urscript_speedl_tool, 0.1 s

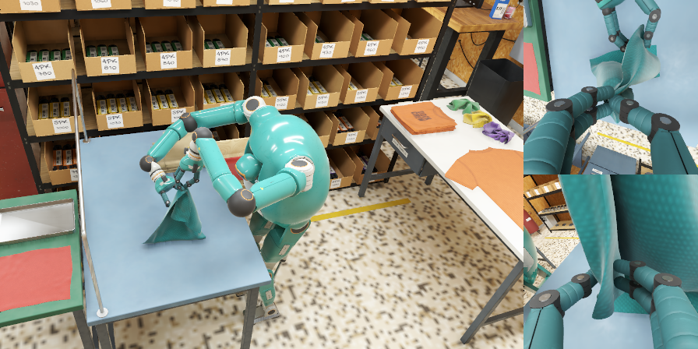R -204 1346 1332, 68 39 -62, -72 21 -66, 14, tips 0 -20 145, 12 11 146, -12 11 146. L -186 1176 1267, -29 95 -10, 89 31 34, 0, tips 0 7 143, 12 -4 144, -12 -4 144. Base. Camera 2279, 6 65 76, 100 -10 0

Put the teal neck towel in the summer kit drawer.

speedl(in_tool([0.000, 0.000, 0.000, 0.00, 0.00, 0.00]), a=5) # right
rq_move(255) # right
set_thumb([0.000, 0.094, -0.046]) # right
set_index([0.000, -0.068, -0.035]) # right
set_middle([0.000, -0.068, -0.035]) # right
speedl(in_tool([0.000, 0.000, 0.000, 0.00, 0.00, 0.00]), a=5) # left
rq_move(255) # left
set_thumb([0.000, 0.000, 0.000]) # left
set_index([0.000, 0.000, 0.000]) # left
set_middle([0.000, 0.000, 0.000]) # left
set_base([0.000, 0.000, 0.00])
